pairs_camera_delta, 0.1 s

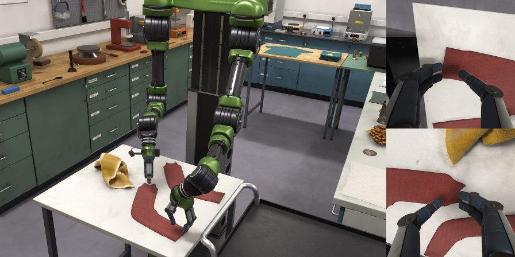R -192 213 1632, -3 94 35, -13 -35 93, 30, tips 0 -24 146, 12 23 146, -12 23 146. L -51 345 1355, -11 89 44, -87 -30 40, 29, tips 0 24 146, 12 -23 147, -12 -23 147. Base. Camera 1045, 4 -91 -41

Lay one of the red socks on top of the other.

R: position x=-1 y=+5 z=+2 grip=+1 thumb thumb_x=+0 thumb_y=+0 thumb_z=+0 index index_x=+0 index_y=+0 index_z=+0 middle middle_x=+0 middle_y=+0 middle_z=+0 | L: position x=-1 y=+5 z=+2 grip=+1 thumb thumb_x=+0 thumb_y=+0 thumb_z=+0 index index_x=+0 index_y=+0 index_z=+0 middle middle_x=+0 middle_y=+0 middle_z=+0 | base forward=+0 left=+0 turn_left=+0.0
